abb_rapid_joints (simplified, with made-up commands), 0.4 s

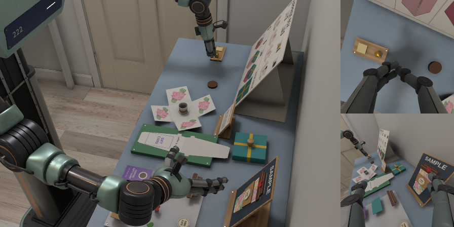R joints 30 9 62 71 -83 14, 621 -109 993, 21 88 -44, 95 -29 -13, 126, tips 0 -75 146, 12 74 147, -12 74 147. L joints -7 49 79 47 -66 108, 405 564 826, 16 8 -98, 43 -90 -1, 0, tips 0 4 145, 12 -4 147, -12 -7 146. Torso joints 820. Base. Camera 873 -691 1795, -34 63 -69, 91 42 -6
T_ROB_R: MoveAbsJ [30.2,9.0,62.3,71.3,-83.1,14.5], v10, fine, tool0;
T_ROB_R: g_MoveTo 126.1;
T_ROB_R: Set_thumb [0.0,-74.9,145.6];
T_ROB_R: Set_index [11.5,73.6,146.7];
T_ROB_R: Set_middle [-11.5,73.6,146.7];
T_ROB_L: MoveAbsJ [-7.5,48.6,79.3,46.6,-65.9,108.4], v10, fine, tool0;
T_ROB_L: g_MoveTo 0.0;
T_ROB_L: Set_thumb [0.0,4.2,145.3];
T_ROB_L: Set_index [11.5,-4.5,146.9];
T_ROB_L: Set_middle [-11.5,-6.7,146.3];
Set_torso [820.1];
Set_base [0.0,0.0,0.0];

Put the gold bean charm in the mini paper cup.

T_ROB_L: MoveAbsJ [-3.7,48.7,73.4,49.3,-67.9,95.1], v60, fine, tool0;
T_ROB_L: g_MoveTo 4.5;
T_ROB_L: Set_thumb [0.0,13.2,145.3];
T_ROB_L: Set_index [11.5,-12.5,146.9];
T_ROB_L: Set_middle [-11.5,-14.7,146.2];
